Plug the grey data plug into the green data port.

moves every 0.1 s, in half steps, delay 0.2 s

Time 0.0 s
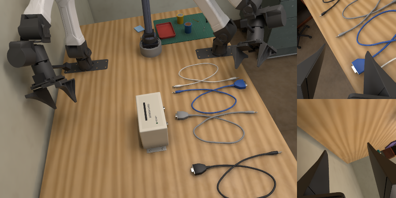C549 R413649380527574438596474511075 L568651406478557421424541550075

hold
L489496483500508500500
L470490458502518500497
L441486439504532500500
L422482430504540500496
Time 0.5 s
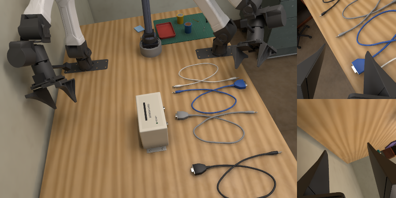C549 R413649380527574438596474511075 L567651406476557421425541552072

L420478426502542498500
L418476426500542500497
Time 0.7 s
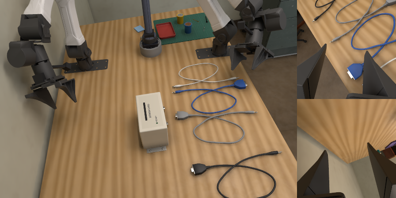C549 R413649380527574438596474511075 L560652403465558427431536562068

L414480430500544502500
L409480437500544506496
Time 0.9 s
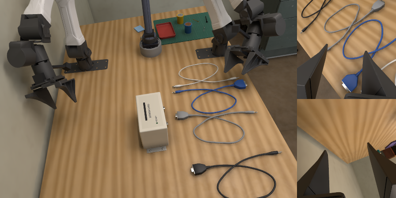C549 R413649380527574438596474511075 L553651399455559433439535572065

L407480445500546508500
L403480453503546510497
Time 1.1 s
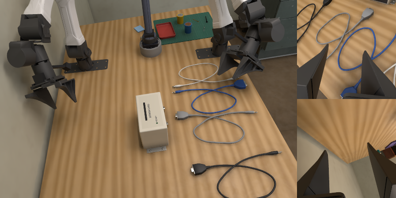C549 R413649380527574438596474511075 L545651396445559441449532580061

L402484455505548510500
L397482453505550510500
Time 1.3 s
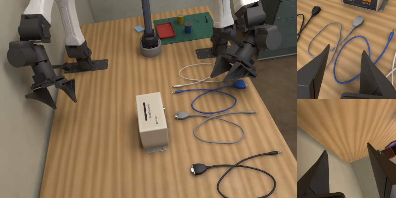C549 R413649380527574438596474511075 L538650393437559450459529586058

L395482449505552512500
L399482447505550512500
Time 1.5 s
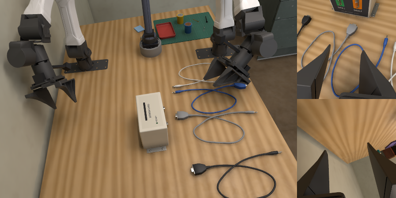C549 R413649380527574438596474511075 L531650390431560459469527591058

L416486458505542510500
L443490477
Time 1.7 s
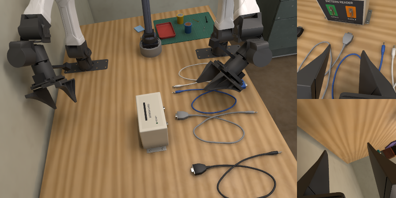C549 R413649380527574438596474511075 L524649386425559469480525595058

L466494494502518506500
hold
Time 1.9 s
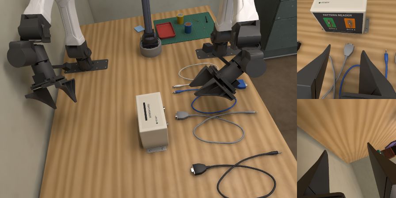C549 R413649380527574438596474511075 L518648381422557477489525596058

L490496505504508504500
hold
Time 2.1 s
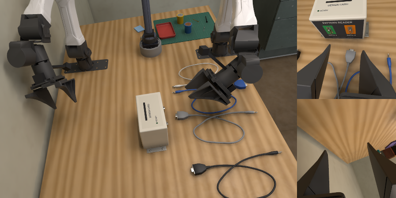C549 R413649380527574438596474511075 L516648381420557479492525597058

hold
L492498502502506500493
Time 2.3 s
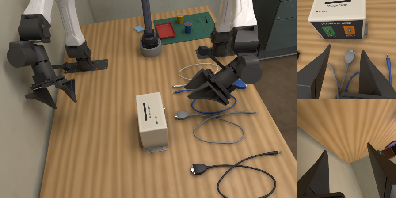C549 R413649380527574438596474511075 L515648381420557480493524597058

L498518504509504487500
L506538506515504473492
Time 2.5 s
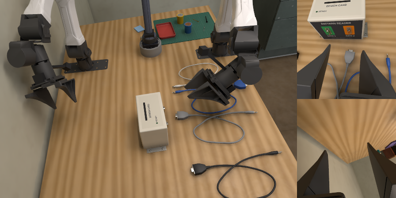C549 R413649380527574438596474511075 L515648381420557480493524597058

L512558505522504457500
L516572505527504447493
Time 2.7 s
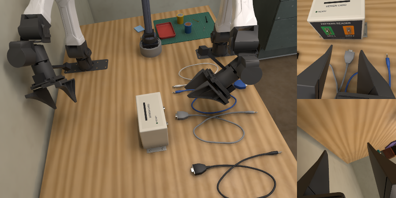C549 R413649380527574438596474511075 L515648381421558481494523597044

L516578509531504440500
L517580511533502438493
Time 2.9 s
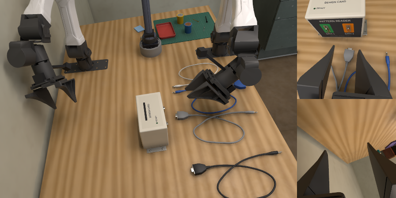C549 R413649380527574438596474511075 L516651380425564483496520598037

L517580511535502436500
L516580507535502436500
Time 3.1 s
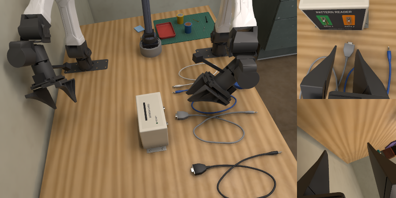C549 R413649380527574438596474511075 L516655380433573488498515599030

L512574501533502438500
L510566499529502444500
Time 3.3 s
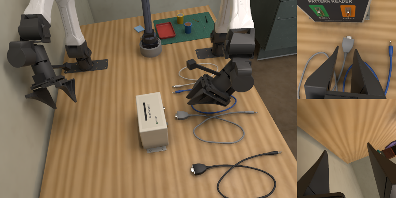C549 R413649380527574438596474511075 L517660380443582493501509600030

L510550503
L510536505516500469500
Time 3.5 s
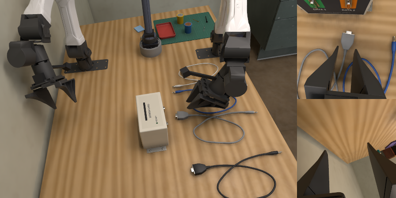C549 R413649380527574438596474511075 L516664379454589499503503600030

hold
hold
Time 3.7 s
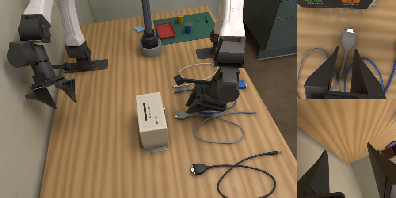C549 R413649380527574438596474511075 L516667379462592503505499600030

hold
hold
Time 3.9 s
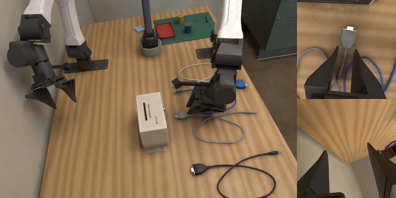C549 R413649380527574438596474511075 L517668380466594504504497600030

L508528498502500494500
L512546495498502494500
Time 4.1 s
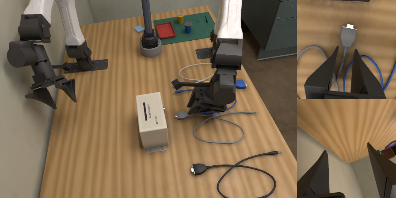C549 R413649380527574438596474511075 L518669380467594505504497600030

L518560497
L520568503500502494500
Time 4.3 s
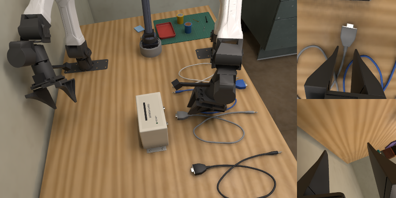C549 R413649380527574438596474511075 L518669380467594505504497600030

L518564507
L518550503
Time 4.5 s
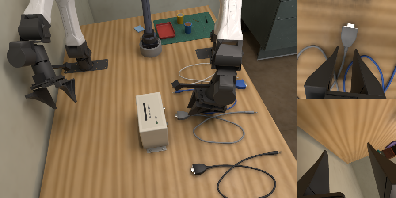C549 R413649380527574438596474511075 L518671380467594504504497600030

L516536497498500496500
L512526495
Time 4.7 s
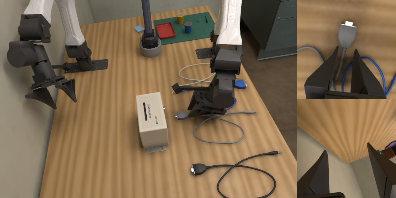C549 R413649380527574438596474511075 L519675381468595506504495600030

hold
hold
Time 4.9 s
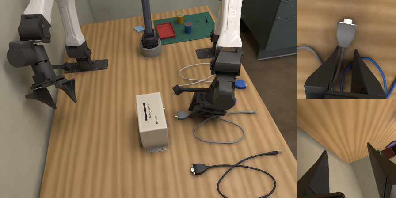C549 R413649380527574438596474511075 L520676381468595505504496600030

L510522499502502496470
hold
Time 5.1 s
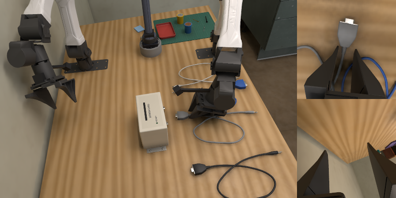C549 R413649380527574438596474511075 L520676380468595505504496600030

hold
hold
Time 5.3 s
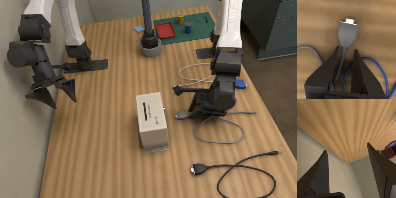C549 R413649380527574438596474511075 L520676380468595505504496600017

R504496502498498500500 L510514501502502498500
R528480507494486498500 L504472508502502504500
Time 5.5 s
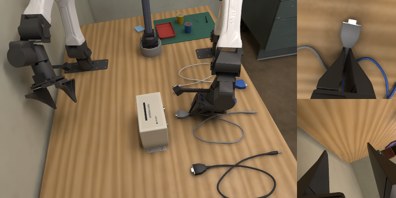C549 R413649380527574438596474511075 L520676380468595505504496600008

R557460511486470497496 L499428514505504510500
R587440518480456493500 L495394516505504516500
R611426524474444491500 L493366512503504522500
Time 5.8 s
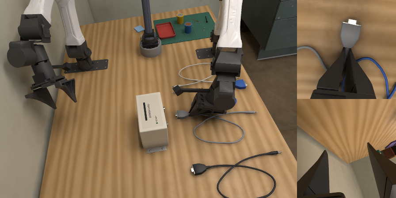C549 R414649380528574438596474512073 L520676381468595505505496600008

R620420528472440491500 L488356507499504528500
R623422526472438491496 L486362507500504530500
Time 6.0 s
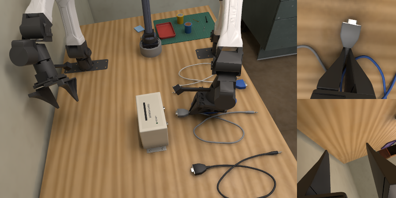C549 R419646380534571438594474522071 L520672382467594508505493600008

R623430516472438491500 L483376511502504532500
R623436508472440491500 L479384511504506536500
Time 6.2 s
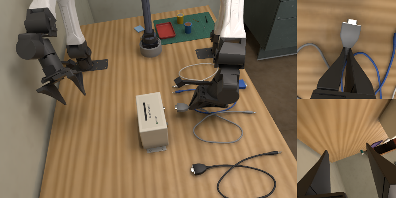C549 R428642382544567440590474536067 L519663381462592506506496600008

R620440502472440491500 L472402507506506538500
R620440496467440490495 L466418502506506542500
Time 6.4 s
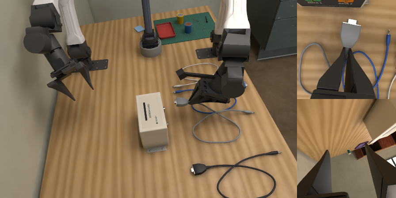C549 R437638384553563443583474549067 L518657381457590507506495600008

R620442490465440490500 L454434500502508542500
R620448490465440490500 L442448501500510544500
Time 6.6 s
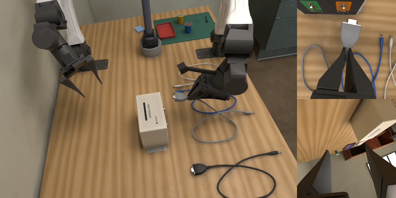C549 R445636386561560449575475561062 L517651381451587508508495600008

R622456492467438490500 L440464507504510542500
R622460490467438490496 L443478515508508538500
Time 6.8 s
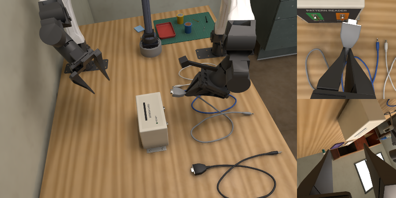C549 R453633386569556454566478572062 L514646381444582509509496599008

R622470488467438488500 L447486515508508534500
R622478488467438488500 L455492514505508528500
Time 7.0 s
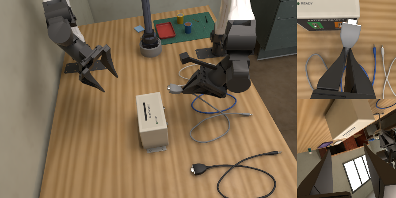C549 R461631386576553461555481581058 L511644381437577511511495599008

R620484488469440488500 L466498510
R614486490471444489496 L476504505
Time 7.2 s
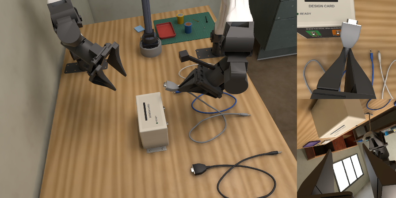C549 R469630386581550469544484589058 L508642382433573513513495599008

R602484489475452489500
R586484490480462491500
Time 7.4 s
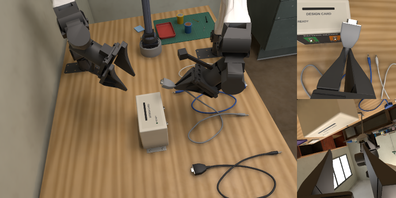C549 R476631386585548478531488594054 L506642383430570514514494599008

R564484491484472491500
R546486492
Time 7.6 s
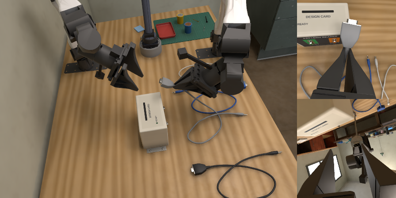C549 R483631386588546485521491597054 L506641383429569514514495599008

R530486492490486493500
hold
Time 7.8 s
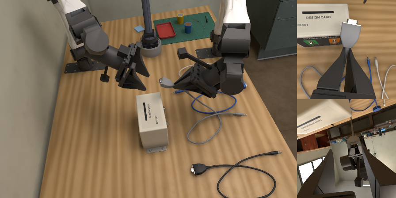C549 R487631385589545490515493599054 L506641383429569514514495599008

hold
hold
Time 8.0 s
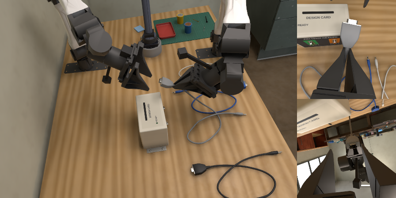C549 R488631385589544490514494599054 L506641383429569514514495599008

R530500492496502494500
R542512494498508494500
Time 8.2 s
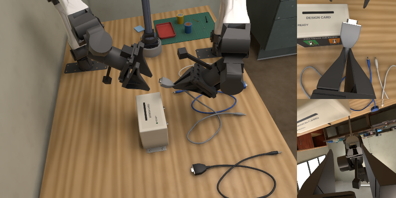C549 R488631385589544491513494599054 L506641383429569514514495599008

R552520497
R554530501
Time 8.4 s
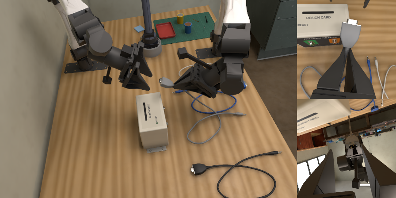C549 R489631385590543491513495599054 L506641383429569514514495599008

R554526495500508498500
R553514487498506496500
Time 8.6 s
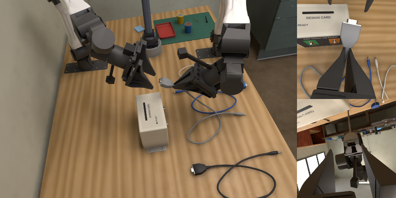C549 R493630386591541490513496599054 L506641383429569514514495599008

R545510484
R535508484
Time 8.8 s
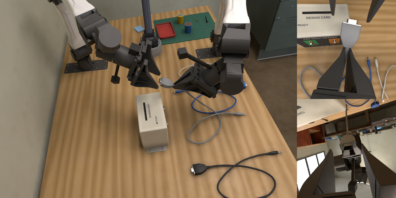C549 R496632387591541490513495599054 L506641383429569514514495599008

hold
hold
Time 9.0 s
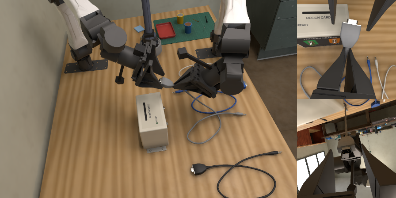C549 R499633387591540490513495599054 L506641383429569514514495599008

hold
hold
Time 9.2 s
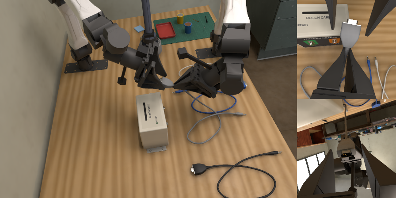C549 R500633387591540489514495599054 L506641383429569514514495599008

R513498487498504500460
R513500487498502500460
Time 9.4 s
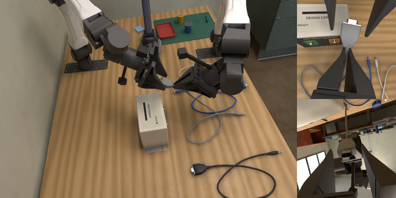C549 R500633386591540489514496599054 L506641383429569514514495599008

R513500489498502500460
R513498489
hold
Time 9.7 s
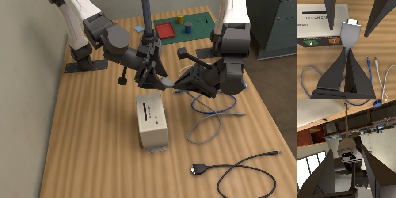C549 R500633386591540489514495599054 L506641383429569514514495599008

R513496489498502498460
R511496487496504498470
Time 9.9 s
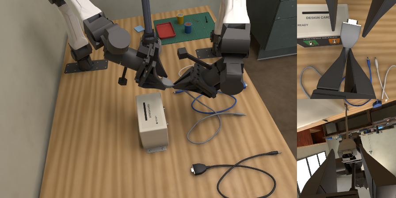C549 R500633387591540489514495599031 L505641383429569514514495599008

hold
L488512505504504506522
hold
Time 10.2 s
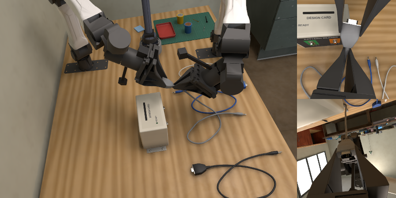C549 R500633387591540489514495599030 L505641383429569514514495599008

L490512505
R513494489498502498500
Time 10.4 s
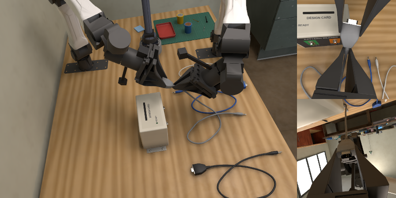C549 R500633387591541489515495599030 L505641383429569514514495599029

R511496489500502498500 L492510502500502504524
R510498491512506491500 L492502494486500503500
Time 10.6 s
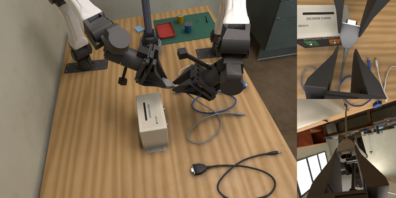C549 R500633386591541488515495599030 L505641383429569514514495599030

R508500496527512485500 L491492484470496502500
R508500496539516480500 L491484478454494504500
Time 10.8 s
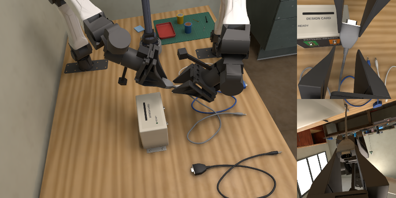C549 R500633386591541488515495599030 L505641383429569514514495599054

R506504498549520475500 L489470475440492505500
R502510498555522475500 L489462473436492507500
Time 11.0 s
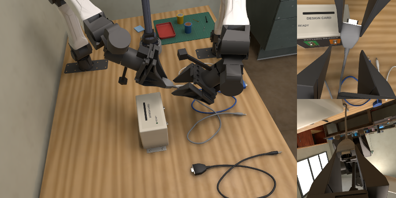C549 R500633386591539487518491598030 L505643382428569512514497599054

R502510496559524473500 L487466473436494509500
R504506496559524471500 L483470477443496513500
